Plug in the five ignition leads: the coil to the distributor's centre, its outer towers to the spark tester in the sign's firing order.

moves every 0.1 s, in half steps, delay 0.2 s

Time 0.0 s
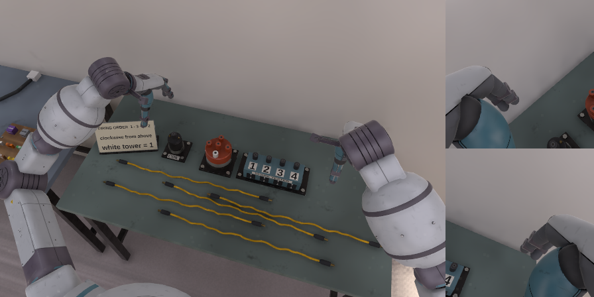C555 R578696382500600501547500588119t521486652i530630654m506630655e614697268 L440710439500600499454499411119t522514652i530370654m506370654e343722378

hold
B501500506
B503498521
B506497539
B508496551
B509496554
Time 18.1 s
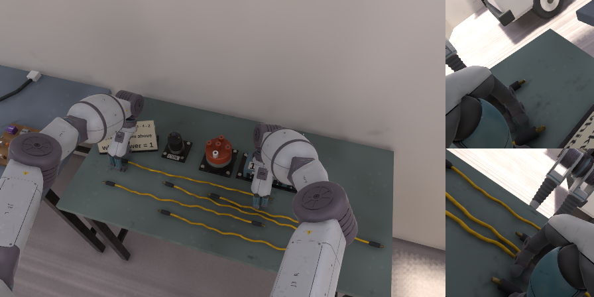C555 R530782395500600501471501404023t521535653i533578654m509578654e551672329 L397783435500600501528499596030t521466653i534417655m509416655e378678368

R503498509t501505500 L499500496
R503500509t501505500 L497502499
R501504504t501504500 L500506500m501501500
R500504500t501502500
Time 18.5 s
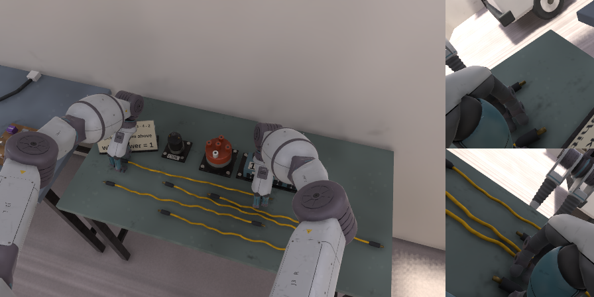C555 R530782396500600501472501404020t521538653i533578654m509578654e551673330 L396782435500600501528499596033t521469654i534416655m509416655e376677368

Lt500503501
hold
Lt500501500
Rt501500499
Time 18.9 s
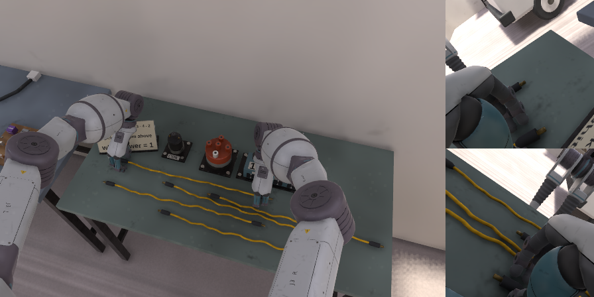C555 R530782396500600501472501404018t521539654i533578654m509578654e550673330 L396782435500600501528499596033t521470654i534416655m509417655e377677368

Rt500501499i500498500m500498500 Lt500496500i500504500m500503500
Rt500501500i500496500m500496500 Lt500493500i500506500m500505500
Rt500499500i500496500m500496500 Li500506500m500505500
Ri500496500m500495500 Lt500491499i500506500m500506500
Ri500496500m500495500 Lt500491499i500506500m500505500
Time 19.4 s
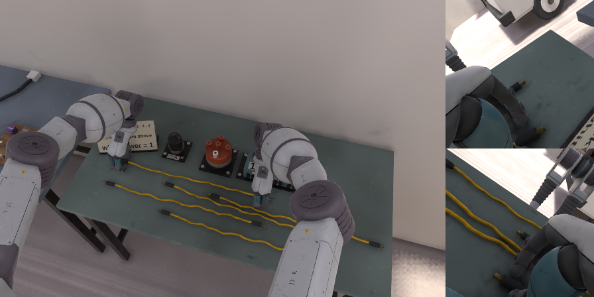C555 R530782396500600500472500404016t521540653i534576654m509576654e550673330 L397782435500600501528499596029t521468654i534419655m509419655e377677368

Ri500495500m500495500 Li500506500m500506500
Ri500501500m500495500 Lt500493500i500507500m500506500
Rm500495500 Lt500493500i500507500m500506500
Rm500495500 Lt500497499i500501499m500506499
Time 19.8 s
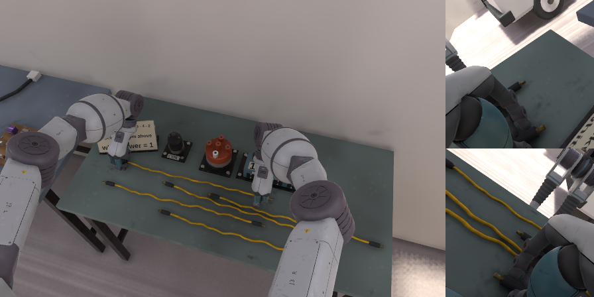C555 R530782396500600500472500404012t521539653i534572655m509570654e550673330 L397782435500600501528499596015t521461654i534427655m509426655e377677368

Rt501508498i499494498m500497498 L499508498m500506500
Rt502517495i498489497m499494496 Lt501487496i499507497m499503498
Rt503526491i498485495m499490493 Lt502477494i498512497m499507496
Rm499490494 Lt503468489i497516495m498511493
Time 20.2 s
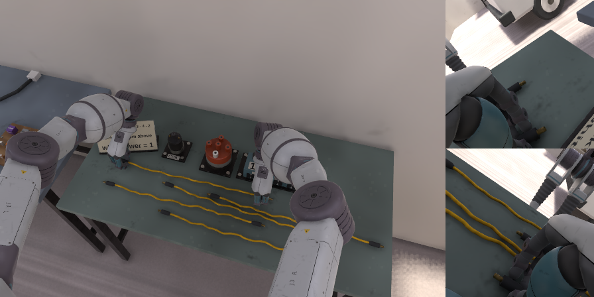C555 R530782396500600500472500404011t522538653i533573654m509567655e550673330 L396782435500600501528499596011t521461654i534429655m510432655e377677368

Rt502521493i498489496m499491495
hold
Rt501516495i498491497m499492496
Li497515494
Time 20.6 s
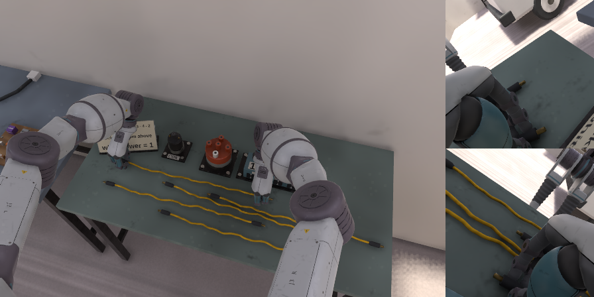C555 R530782396500600500472500404007t522541652i534570654m509567654e550673330 L396782435500600501528499596007t521458654i534431655m509432654e377677368

hold
Rt502519495i498489497m499491496
hold
Rt502518495
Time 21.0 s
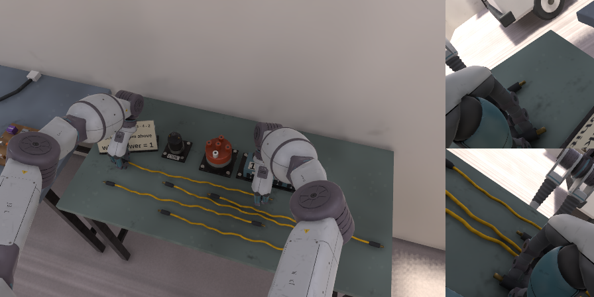C555 R530782396500600500472500404008t521541652i533570654m509568654e550673330 L396782435500600500528500596007t521458654i535431655m509432654e377677368

Rt502521493i498487496m499489495
Rt503524492i498486495m499487494
Rt503525491i498485494
Rt503526491i497485494m498486493
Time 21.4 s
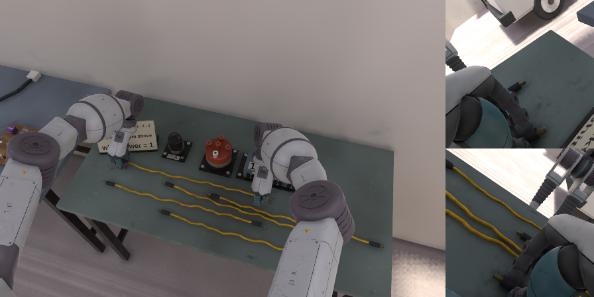C555 R530782396500600500472500404007t521542653i533570655m509568655e550673330 L396782435500600500528500596007t521458654i535431655m509432654e377678368

Lt504472490i496514495m499511495
Lt502482494i497506497m500504497
Lt501497498i500496499m500495499
Lt501504499i501490500m501490500
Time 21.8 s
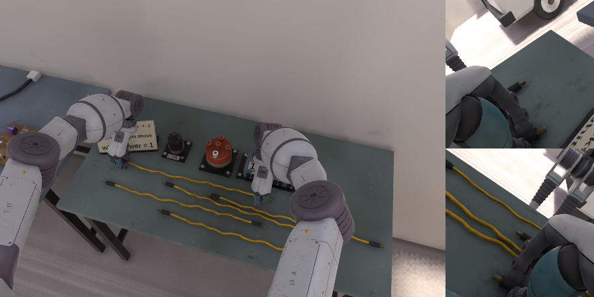C555 R530782396500600500471500404007t521541653i534569655m510567655e550673330 L396782435500600500528500596007t521458654i535431655m509432654e377678368

Lt501505500i500492500m500491501
Li499494500m500494501
Lt501505501i499496500
hold
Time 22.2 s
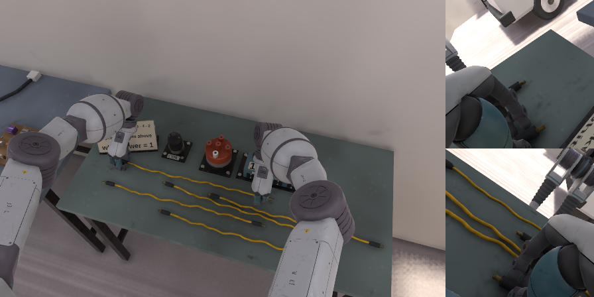C555 R530782396500600500472500404007t521541653i534569655m510567655e550673330 L397783435500600500528500596016t521460652i535424655m509423654e377678368

Lt501505501i500501500
L500500500
L500490500t501505501
L499472503
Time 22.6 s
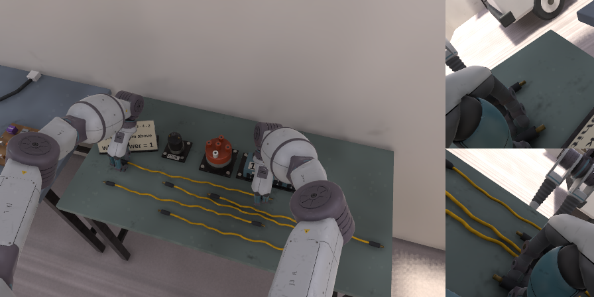C555 R530782396500600500472500404007t521541653i534569655m510567655e550673330 L397783435500600500528500596020t521461653i534420655m509421655e377678368

L510456499t500499500
L535450490t500497500m500501500
L545460488
L529480492
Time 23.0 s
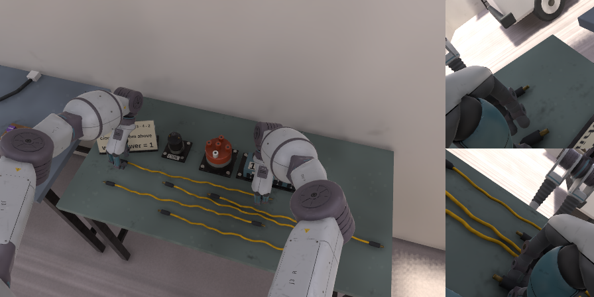C555 R530782396500600500472500404007t521542653i534569655m510567655e550673330 L397777435500600500528500596024t522465654i534422655m509421655e374673368

hold
hold
hold
hold
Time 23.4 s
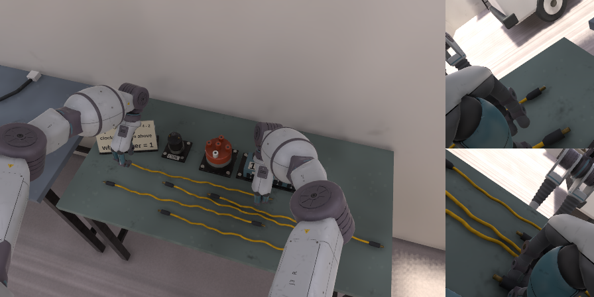C555 R530782396500600500472500404007t521542653i534569655m510567655e550673330 L403771433500600500528500596020t522462654i534422655m509422655e373670369

hold
L503502501
hold
hold
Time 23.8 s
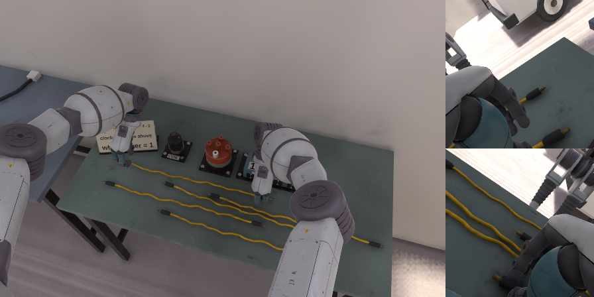C555 R530782396500600500472500404007t521542653i534569655m510567655e550673330 L403771433500600500528500596020t522462654i534422655m509422655e373670369

hold
L478520510
L461540516501502502500
L464548513
L480542509
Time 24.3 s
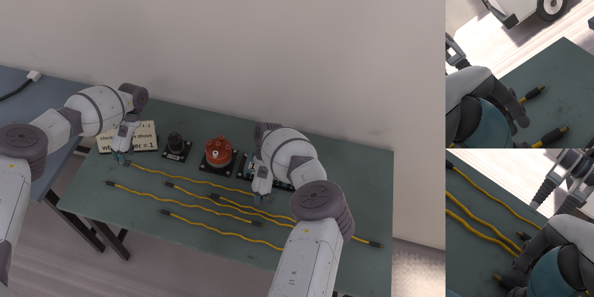C555 R530782396500600500472500404007t521542653i534569655m510567655e550673330 L402773434500600500528500596020t522462654i534422655m509422655e374671369

L493536505
L501528502
L500516500
L500510500500500500500t499501500
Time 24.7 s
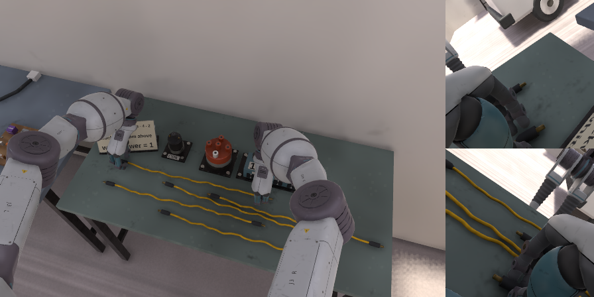C555 R530782396500600500472500404007t521542653i534569655m510567655e550673330 L397782436500600500529500596020t522462654i534422655m509422655e378678368

hold
hold
L500508500t500497500i500504500m500504500
L500506500t500496500i500505500m500505500
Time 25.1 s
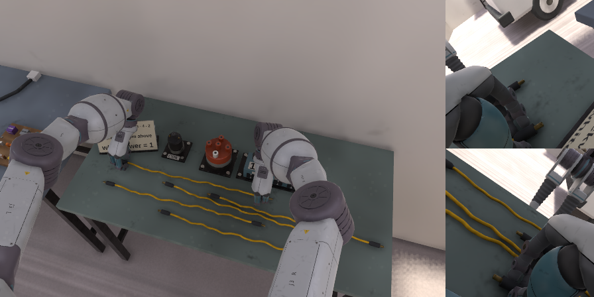C555 R530782396500600500472500404007t521541653i534569655m510567655e550673330 L397783436500600501528499596019t522461653i534422655m509422655e379678368

Li500501500m500505500
Lt500495500i500499500m500506500
Lt500494500m500506500
Lm500500499
